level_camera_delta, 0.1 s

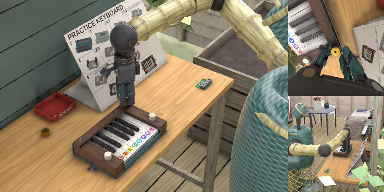R -62 960 1249, 0 100 0, -25 0 97, 34. Camera 1049, 0 61 79, 100 0 0

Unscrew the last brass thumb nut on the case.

R500500500500510500500
